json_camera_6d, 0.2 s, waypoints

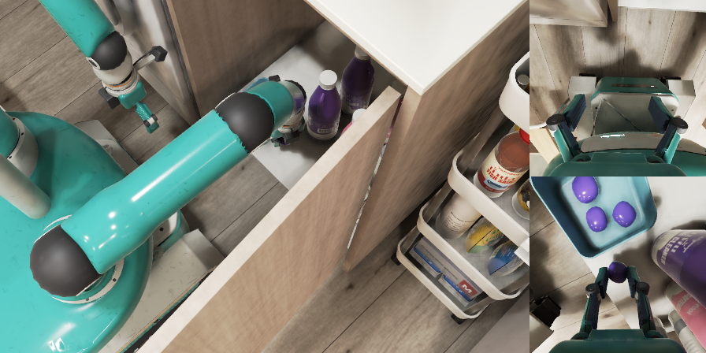R 47 -92 1396, 0 27 96, 95 -29 8, 32. L -268 -135 1244, 4 37 93, 68 67 -30, 96. Camera 1432, -4 -37 -93
{"right": {"position": [0.047, -0.092, 1.396], "rotation": [-0.306, -0.916, 0.259, 0.952, -0.295, 0.081], "gripper": 0.032}, "left": {"position": [-0.268, -0.135, 1.244], "rotation": [0.736, -0.638, 0.226, 0.676, 0.674, -0.298], "gripper": 0.096}}

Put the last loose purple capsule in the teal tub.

{"right": {"position": [0.042, -0.108, 1.388], "rotation": [-0.194, -0.944, 0.267, 0.981, -0.184, 0.062], "gripper": 0.029}, "left": {"position": [-0.267, -0.135, 1.244], "rotation": [0.736, -0.639, 0.225, 0.676, 0.674, -0.298], "gripper": 0.096}}
